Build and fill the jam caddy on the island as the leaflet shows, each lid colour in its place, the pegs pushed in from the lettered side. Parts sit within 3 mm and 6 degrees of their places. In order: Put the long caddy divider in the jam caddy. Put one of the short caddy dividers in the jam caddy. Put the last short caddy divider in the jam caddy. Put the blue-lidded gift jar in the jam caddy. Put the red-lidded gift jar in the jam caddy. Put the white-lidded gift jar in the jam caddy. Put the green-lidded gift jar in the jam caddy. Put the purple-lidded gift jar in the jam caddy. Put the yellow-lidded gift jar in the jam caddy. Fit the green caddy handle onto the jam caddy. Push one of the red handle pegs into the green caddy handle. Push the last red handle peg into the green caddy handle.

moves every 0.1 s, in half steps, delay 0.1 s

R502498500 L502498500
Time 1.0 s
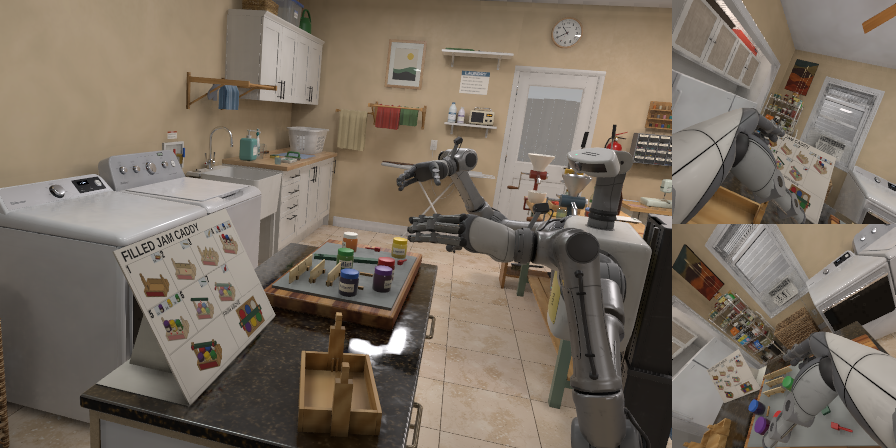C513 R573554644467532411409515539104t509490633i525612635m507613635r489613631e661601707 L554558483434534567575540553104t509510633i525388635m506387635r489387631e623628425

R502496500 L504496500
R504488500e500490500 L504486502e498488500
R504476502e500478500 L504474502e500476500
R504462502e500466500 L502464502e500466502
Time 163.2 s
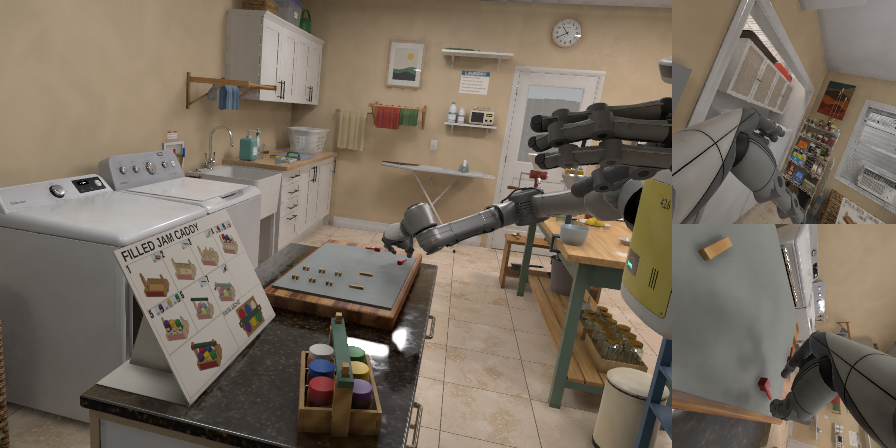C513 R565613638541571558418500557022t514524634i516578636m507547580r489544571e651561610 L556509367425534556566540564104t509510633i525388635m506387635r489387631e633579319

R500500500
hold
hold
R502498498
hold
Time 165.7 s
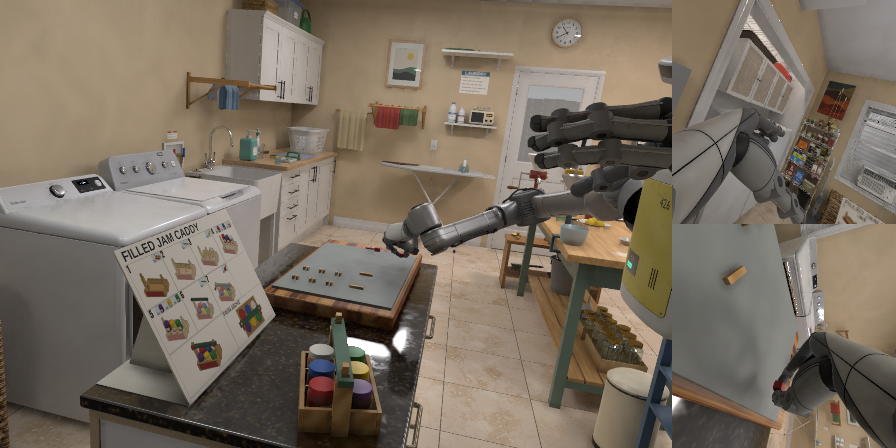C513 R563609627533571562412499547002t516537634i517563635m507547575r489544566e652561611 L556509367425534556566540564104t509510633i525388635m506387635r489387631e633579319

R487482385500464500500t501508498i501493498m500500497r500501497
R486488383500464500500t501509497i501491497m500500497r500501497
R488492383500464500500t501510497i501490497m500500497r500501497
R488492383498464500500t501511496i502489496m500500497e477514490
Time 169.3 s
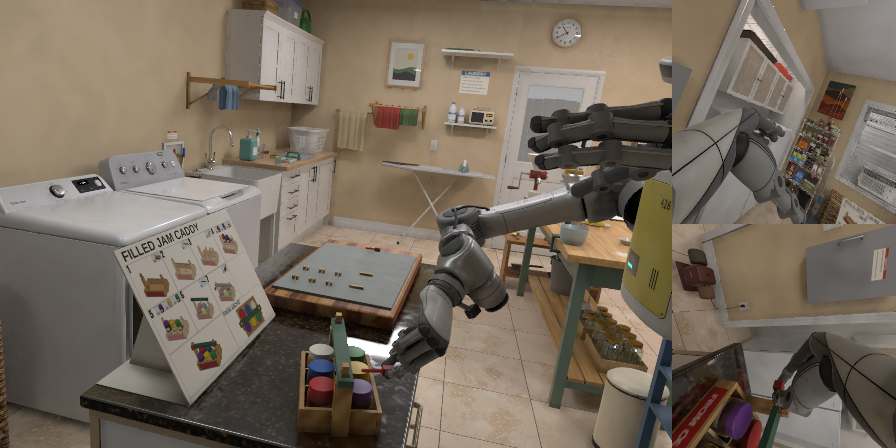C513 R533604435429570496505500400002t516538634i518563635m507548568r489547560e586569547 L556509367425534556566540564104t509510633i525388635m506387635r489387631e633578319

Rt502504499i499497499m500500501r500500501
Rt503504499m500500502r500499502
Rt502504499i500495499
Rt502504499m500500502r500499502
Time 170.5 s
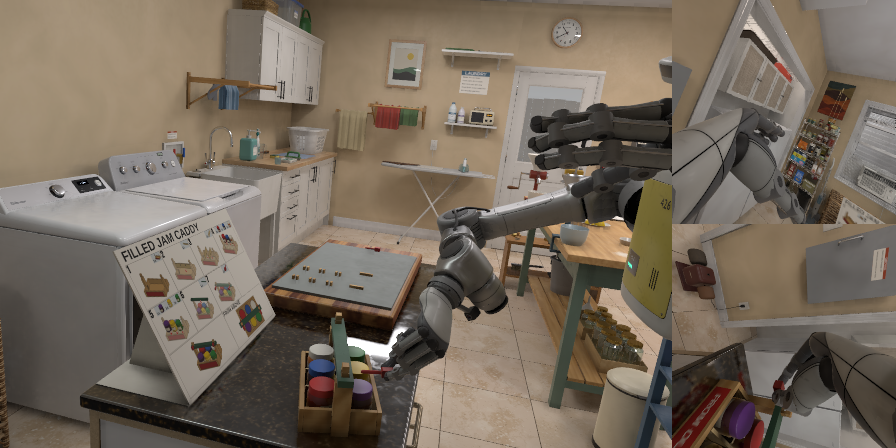C513 R533604436429570496505499400003t516537634i517564635m507548571r489545563e586569547 L556509367425534556566540564104t509510633i525388635m506387635r489387631e633578319

R498498502t503505499
R488498501498498498500t503505499m500499501
R482498501498498496500t503505499
R480502502t503505499
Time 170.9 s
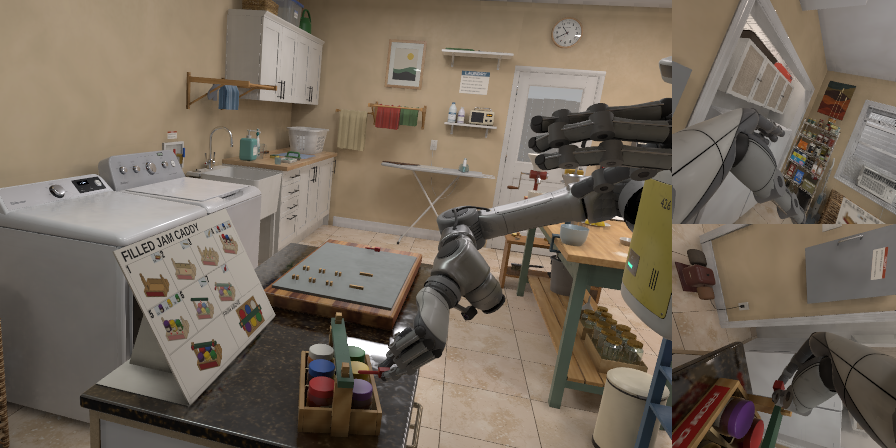C513 R531605435430571495506498400002t516537634i517563635m507547571r489545563e585568547 L556509367425534556566540564104t509510633i525388635m506387635r489387631e633578319

R482504501500500498500t503505499
R484502501t503506499
R488498501t503506499
Rt503505498
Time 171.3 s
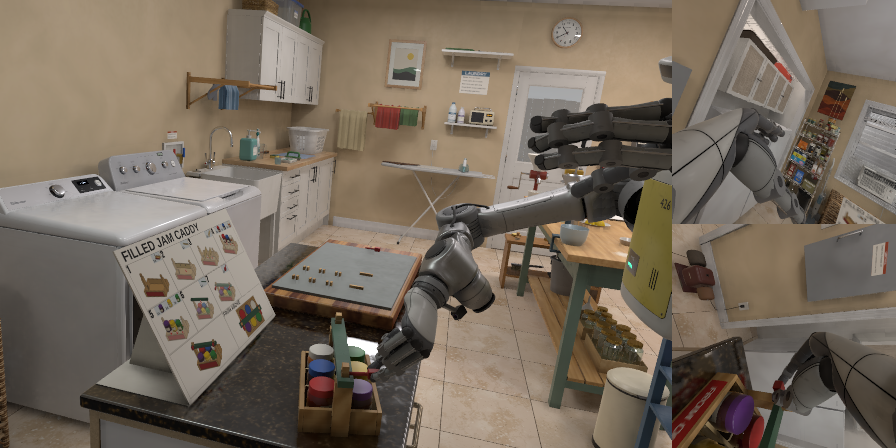C513 R526605435431572495506498400002t516538634i517564635m507547571r489545563e585567546 L556509367425534556566540564104t509510633i525388635m506387635r489387631e633578319

Rt503505498
Rt503505498
Rt503505499
Rt502505499
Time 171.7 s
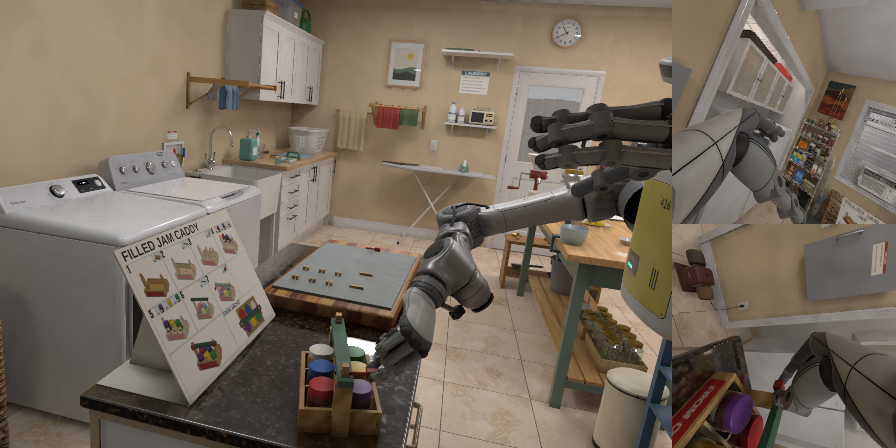C513 R527605435431572495506498400002t516537634i517564635m507547571r489545563e585567546 L556509367425534556566540564104t509510633i525388635m506387635r489387631e633578319

Rt502505499
R500498502t503505499
R492500503498500504500t503505499
R486500501t503505499
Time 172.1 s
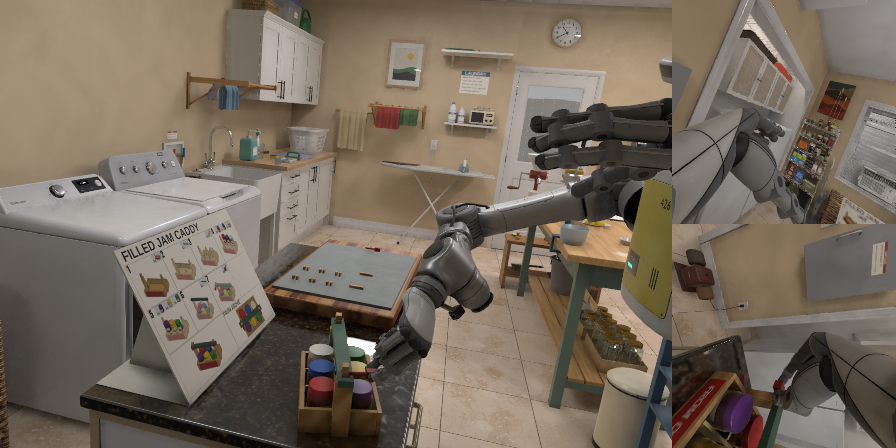C513 R526605435430571495506498400002t516537634i517564635m507547571r489545563e585567546 L556509367425534556566540564104t509510633i525388635m506387635r489387631e633578319

R482500501t503505499
R484496499500498502500t503505499
R486498499t503505499
R490498501t503505499
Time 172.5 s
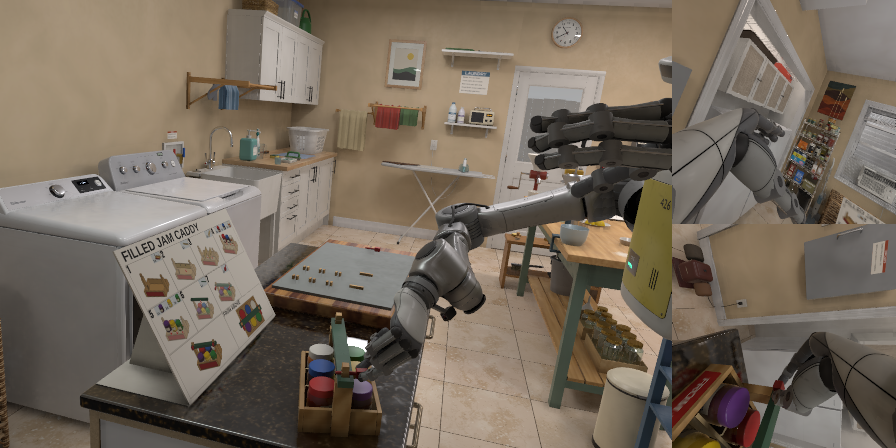C513 R521606435429570494507498400002t516537634i517564635m507547571r489545563e584566545 L556509367425534556566540564104t509510633i525388635m506387635r489387631e633578319

Rt503505499
Rt503505499
Rt502505499
Rt503505499
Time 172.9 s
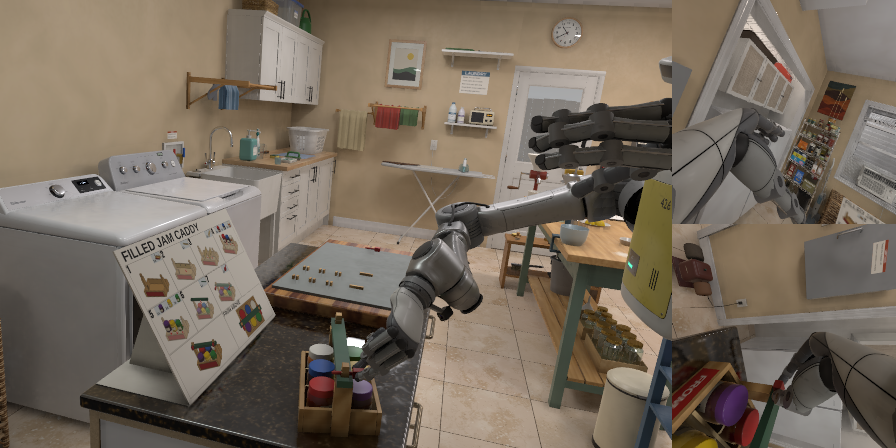C513 R521605435429570494507498400002t516537634i517564635m507547571r489545563e584566545 L556509367425534556566540564104t509510633i525388635m506387635r489387631e633578319

Rt502505499
Rt502504499i500495499
Rt501502500i500498500
R500498502t500499500i501500500
Ri500501500
Rt500499500
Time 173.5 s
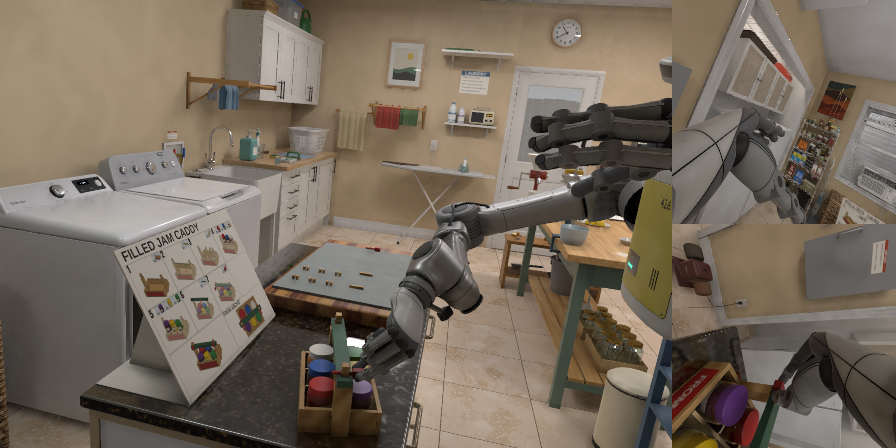C513 R521605435429570494506498400004t516536635i517565636m507547571r489545563e584566545 L556509367425534556566540564104t509510633i525388635m506387635r489387631e633578319

Rt500499500i499501500
Rt500498500i500503500
Rt499494500i499506500m500500502r500499502
Rt499492500i500508500m500500505r500499505
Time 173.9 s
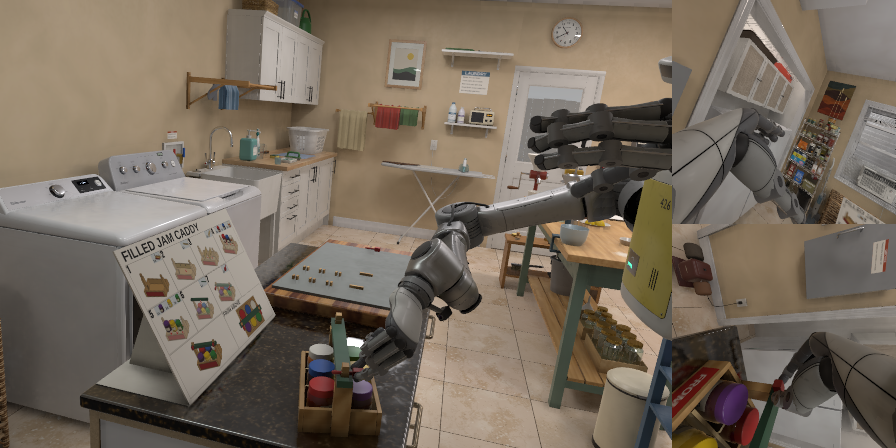C513 R521606435429570494507498400006t516535635i517566636m507547572r489545563e584566545 L556509367425534556566540564104t509510633i525388635m506387635r489387631e633578319

Ri499506500m500500506r500499506
Rm500500506r500499505
Rr500499503
R502494502i500501500r500500502
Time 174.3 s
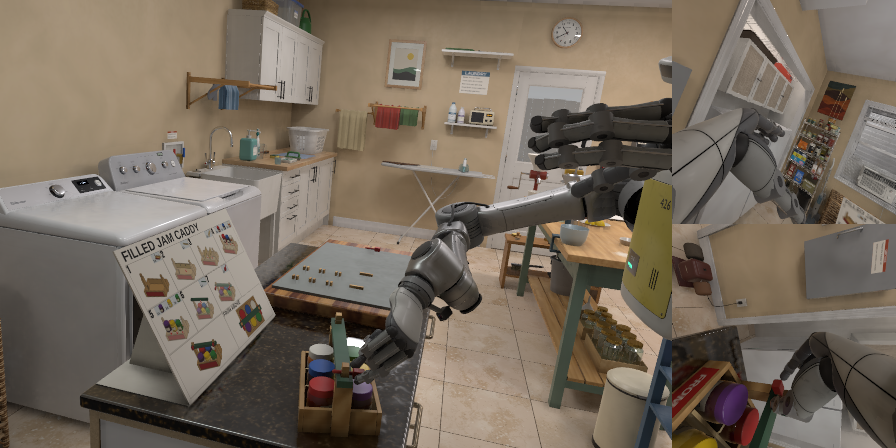C513 R521606435429570494507498400017t515528634i516574636m507547578r489544569e584566545 L556509367425534556566540564104t509510633i525388635m506387635r489387631e633578319

R502480502
R502464502r500500501
R504452500
R504450502m499500501
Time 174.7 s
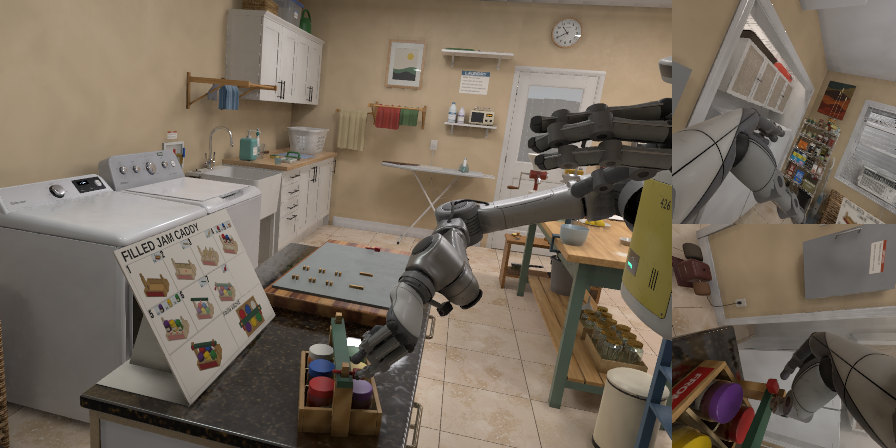C513 R520601435429570494507498400017t515527635i516574636m507547579r489544571e582562545 L556509367425534556566540564104t509510633i525388635m506387635r489387631e633578319

R502458502
R502472502
R502486502
R502494502
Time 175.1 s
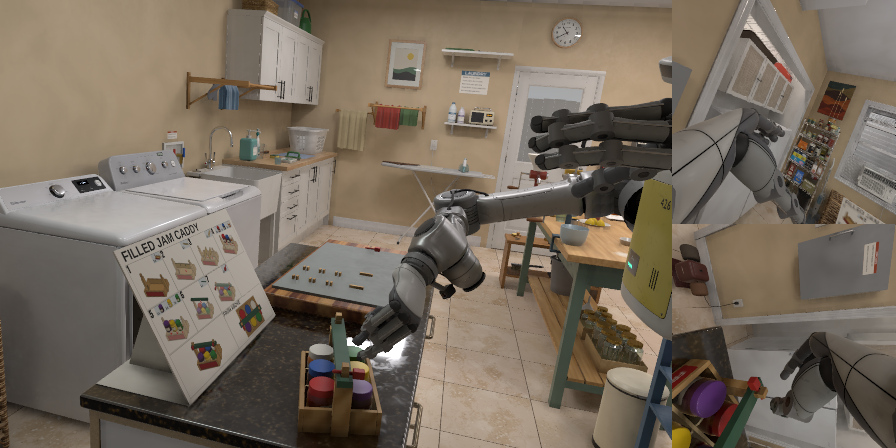C513 R521594435429570494507498400017t515527635i516574636m506547580r489543571e581557546 L556509367425534556566540564104t509510633i525388635m506387635r489387631e633578319

hold
hold
B501500499
B508498491
B519494478
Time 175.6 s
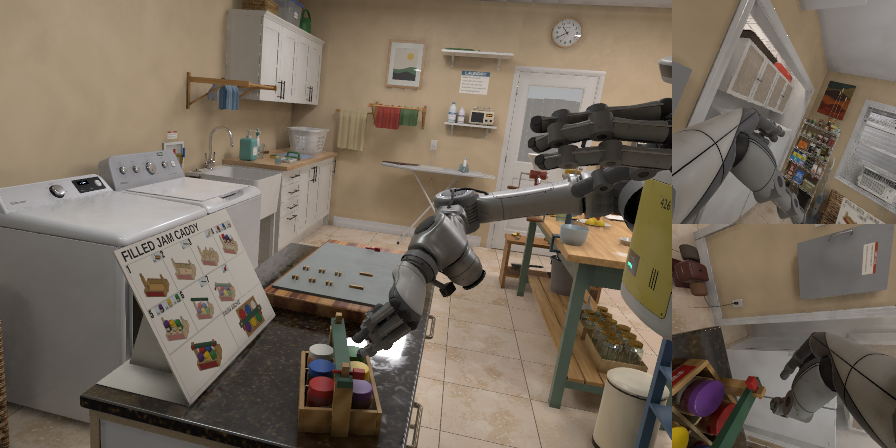C513 R520594435429570494506498400017t515527635i516574636m506547580r489543571e581557547 L556509367425534556566540564104t509510633i525388635m506387635r489387631e631578320

B531489463
B541484451
B548482443
B552481440
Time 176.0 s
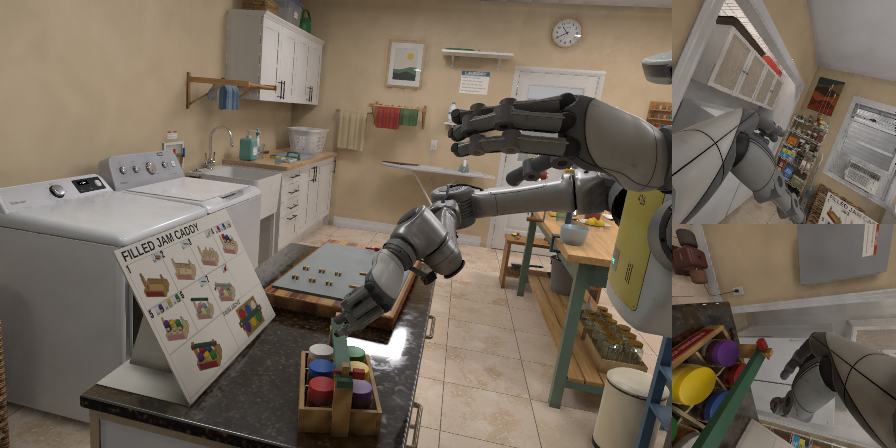C513 R507594461429570502495498400017t515527635i516575636m506547580r489543571e580557569 L535509389432534565573539556104t509510633i525388635m506387635r489387631e600578337

B550482441
B544483448
B535487458
B523492472
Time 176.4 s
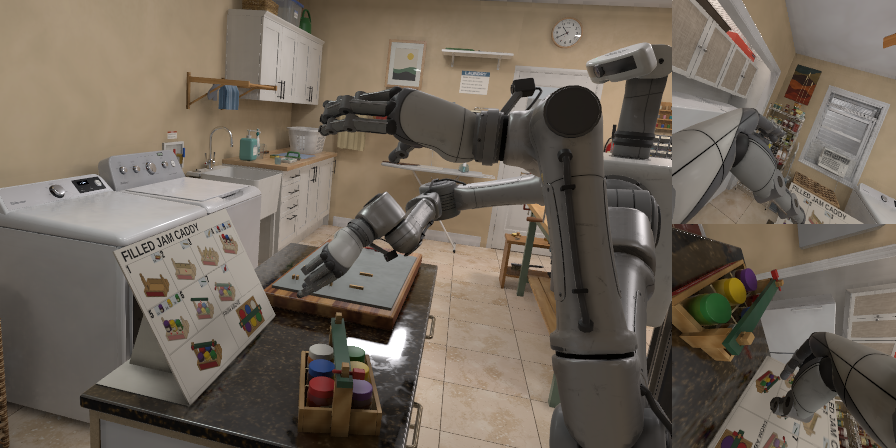C513 R492594501430571513480498402017t515527635i516575636m506547580r489543571e581557593 L508509426443534574581539544104t509510633i525388635m506387635r489387631e568578361

B511496487
hold
hold
hold
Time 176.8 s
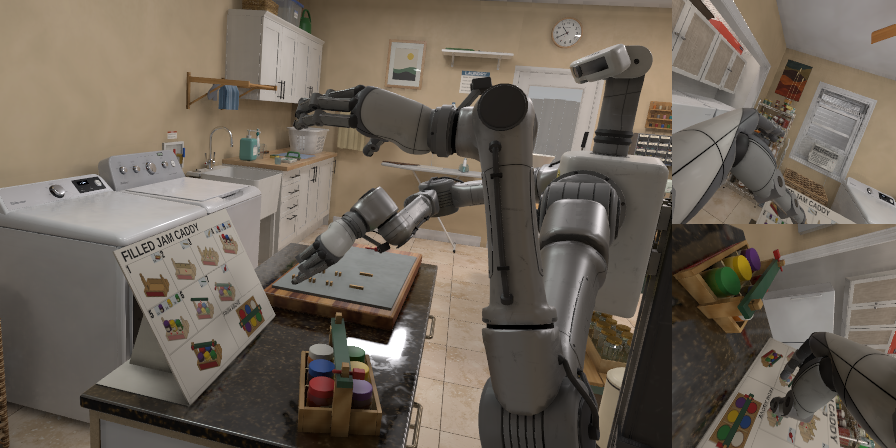C513 R491593509431570516476498403017t515527635i516575636m506547580r489543571e582557597 L504509433445534576582540541104t509510633i525388635m506387635r489387631e563579365

hold
hold
hold
hold
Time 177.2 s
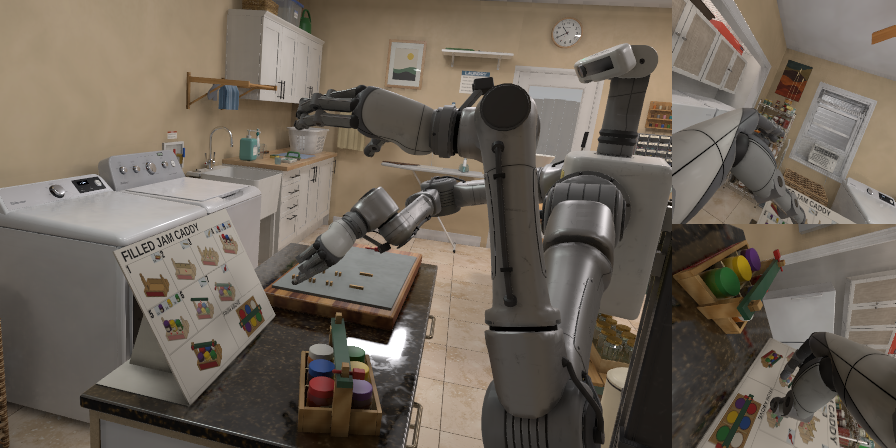C513 R490594510431571516476498403017t515527635i516575636m506547580r489543571e582557597 L503509434445534576582540541104t509510633i525388635m506387635r489387631e563578365

hold
hold
hold
R508500519t500498500i500502500
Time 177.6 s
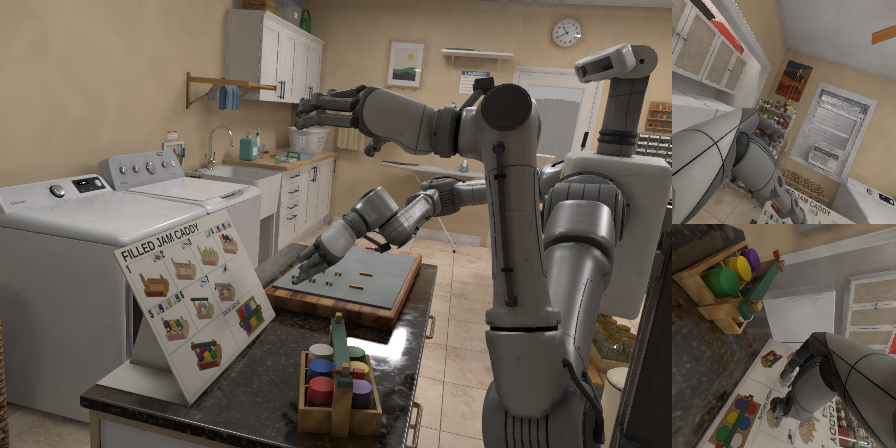C513 R491594509431570516476498403017t515527635i516575636m506547580r489543571e582557597 L504509433445534576582539541104t509510633i525388635m506387635r489387631e563578365

R515502537500500498500t500497500
R525502560500500496500
R532502578498500496500
R538506593498500494500
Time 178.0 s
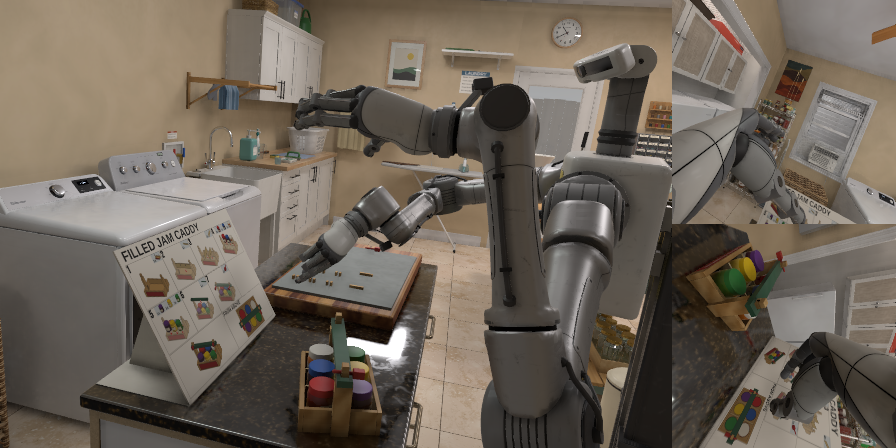C513 R495595520432572515476498403021t514525635i517576636m506547580r489543571e588556606 L504509433445534576582540541104t509510633i525388635m506387635r489387631e563578365

R540508601500498494500
R541508607499498492500
R541508609499500492500
R543508611499500492500
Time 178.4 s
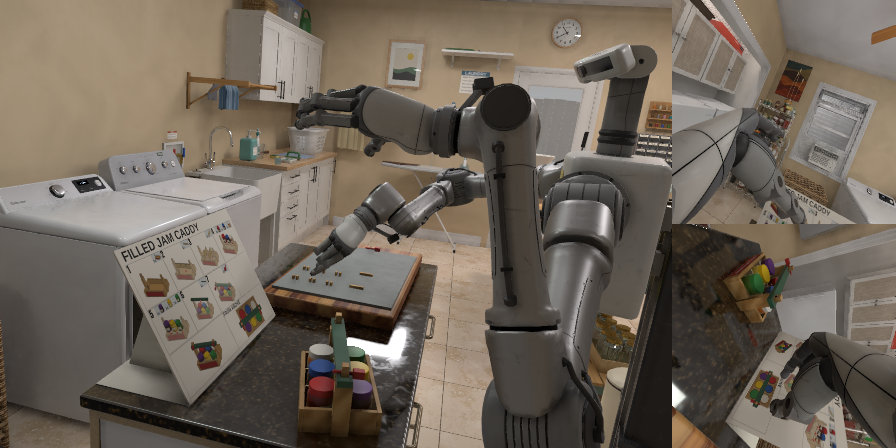C513 R502597541435575514477498403021t514524634i517576636m506547580r489543571e601549620 L504509434445534576582540541104t509510633i525388635m506387635r489387631e563578365

R543508609499500492500
R543508609497500492500
R541508609497500492500
R541508609499500492500
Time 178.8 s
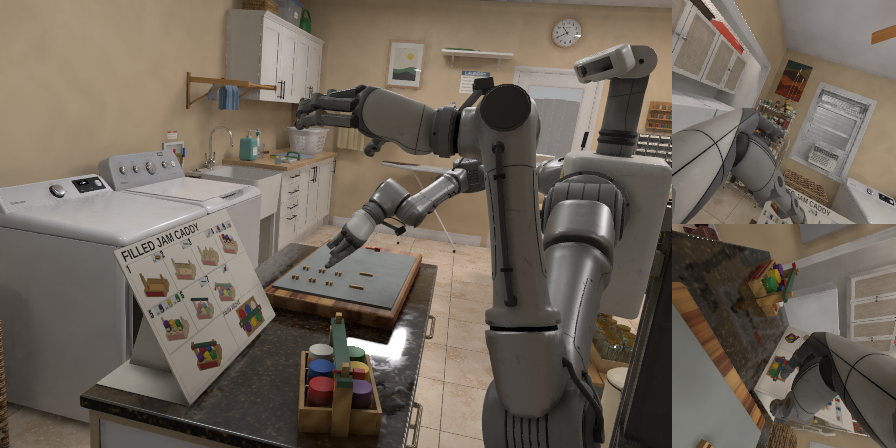C513 R510599561438577513477498403021t514524634i517576636m506547580r489543571e615538631 L504509433445534576582540541104t509510633i525388635m506387635r489387631e563579365

R541508607499500492500
R538508597499498492500e525388506
R533506590500500494500e510400495
R531504588502502494500e529452506
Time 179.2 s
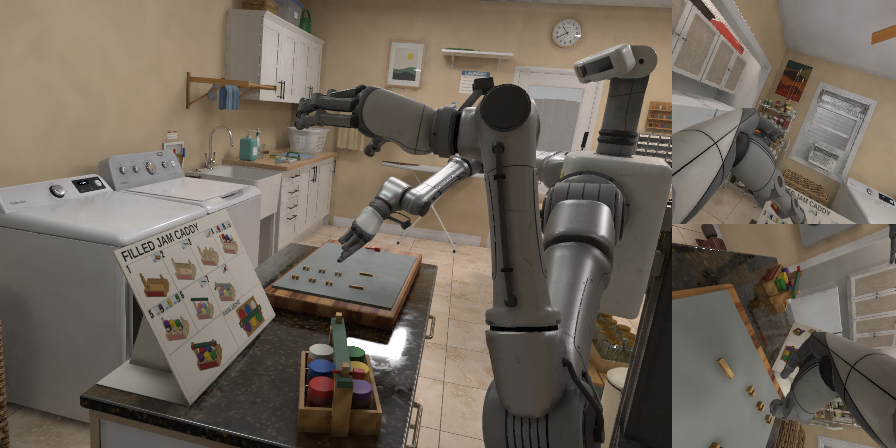C513 R517601581441580511478498402021t514524634i517576636m506547580r489543571e623519634 L504509434445534576582540541104t509510633i525388635m506387635r489387631e563579365

R536506595501502492500e554520522
R542508601499498490500e564552527
R545508609497498492500e562554523
R545508607497498492500e553540516
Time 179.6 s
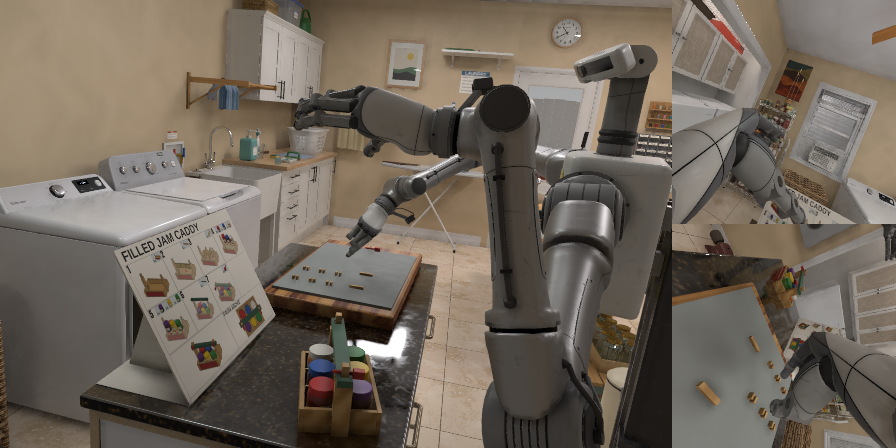C513 R525602601445583512478499403021t514524634i517576636m506547580r489543571e635525638 L504509433445534576582540541104t509510633i525388635m506387635r489387631e563579365

R543510607499498492500e541532511
R541508607499500492500e535528507
R541510607499500492500e523524506
R541510607499500492500
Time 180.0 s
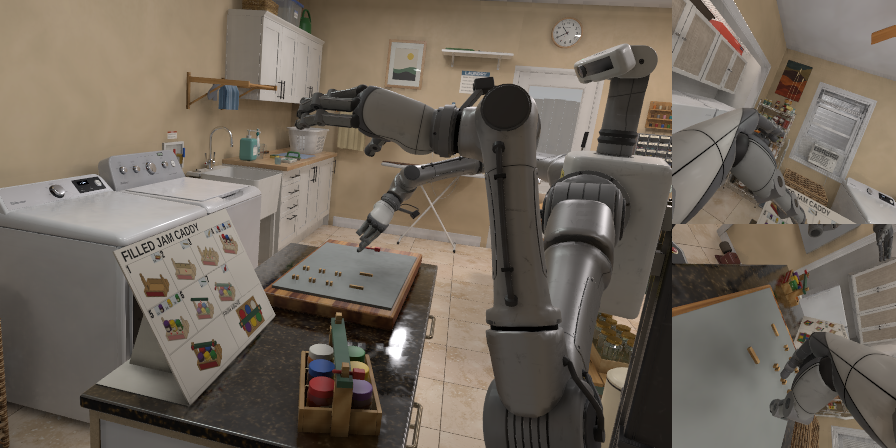C513 R533604623449585510478499402021t514524634i517576636m506547580r489543571e644530640 L504509433445534576582540541104t509510633i525388635m506387635r489387631e563579365

R541510609499500492500
R543510609499500492500e500518500
R543510609501500492500e490514499
R541508607501500492500e478516496
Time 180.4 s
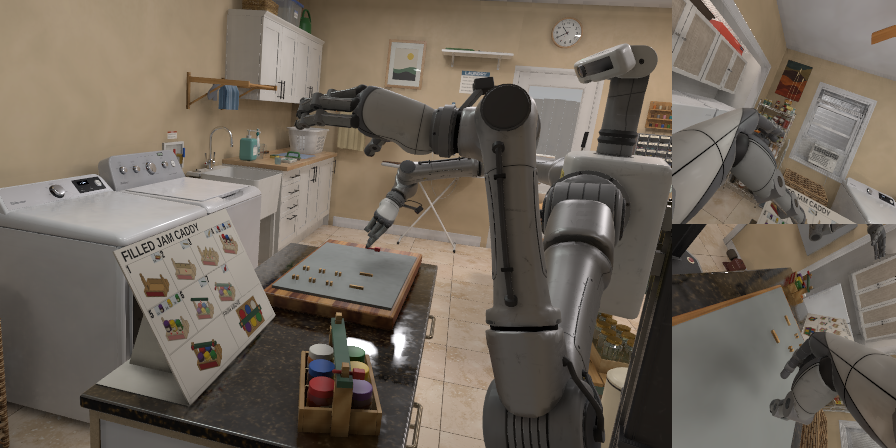C513 R542607648453588509478499402021t514524634i517576636m506547580r489543571e645534641 L504509434445534576582540541104t509510633i525388635m506387635r489387631e563579365

R538510603499500492500e467526495
R536510595499500492500e457524491 Le504498504
R533518582e453526490
R525518562502500496500
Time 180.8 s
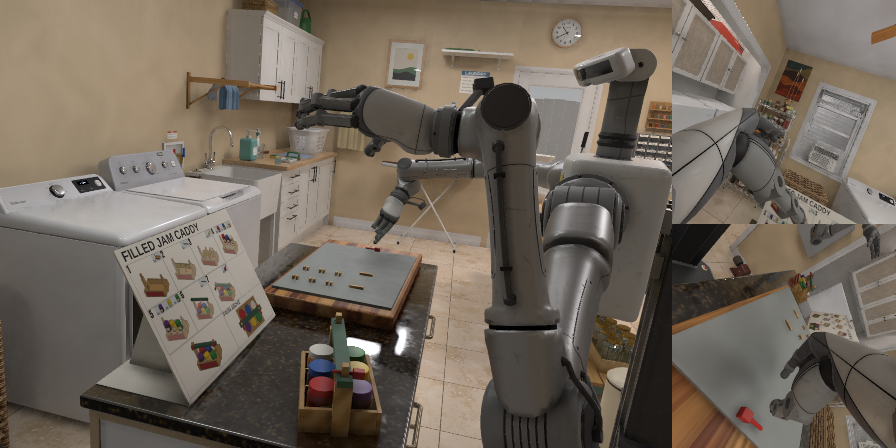C513 R549609666457590508479499402021t514524634i517576636m506547580r489543571e639538639 L504509434445534576582540541104t509510633i525388635m506387635r489387631e563578365

R515522535502500496500
R505516516
R502508502
R502502498
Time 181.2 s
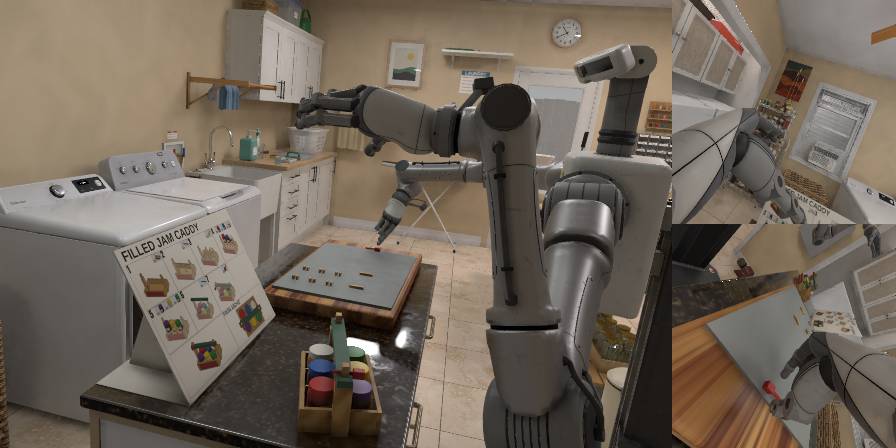C513 R551613673458590508479499402021t514524634i517576636m506547580r489543571e634541638 L504509434445534576582540541104t509510633i525388635m506387635r489387631e563579365

hold
hold
hold
hold
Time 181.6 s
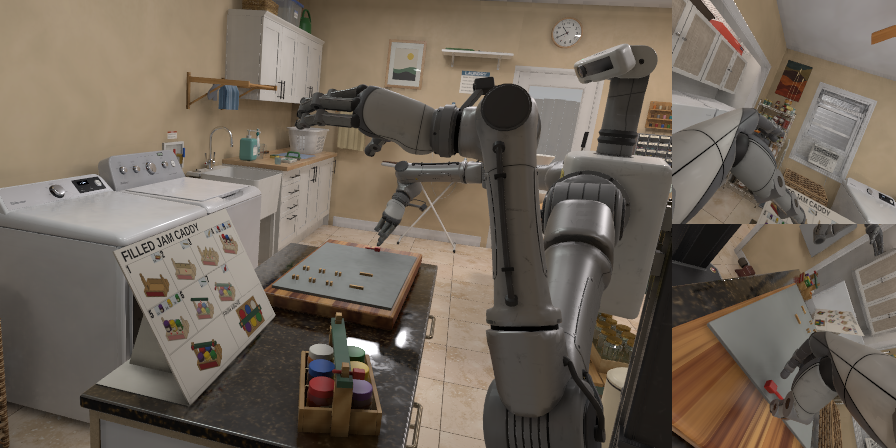C513 R551613673458591509479500402021t514524634i517576636m506547580r489543571e634541638 L504509434445534576582540541104t509510633i525388635m506387635r489387631e563579365

hold
hold
R500496498
hold
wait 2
